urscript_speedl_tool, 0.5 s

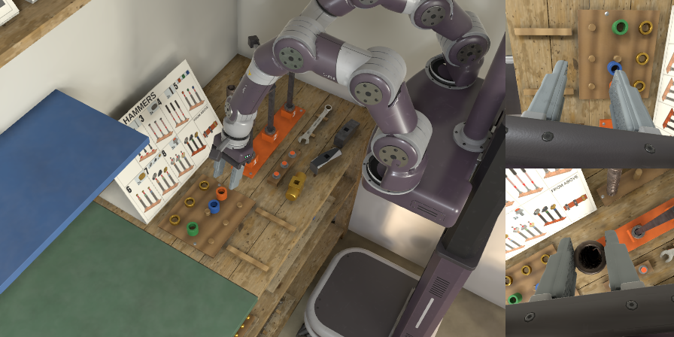R -2 1122 1168, -33 84 43, 79 -1 62, 33. L -60 1196 911, -18 96 -19, -74 0 67, 46. Base. Camera 1452, 1 79 62, 100 -1 0

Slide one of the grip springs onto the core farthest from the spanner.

speedl(in_tool([-0.102, 0.000, 0.159, 0.00, 0.00, 0.00]), a=5) # right
rq_move(193) # right
speedl(in_tool([0.000, 0.000, 0.000, 0.00, 0.00, 0.00]), a=5) # left
rq_move(129) # left
set_base([0.000, 0.000, 0.000])
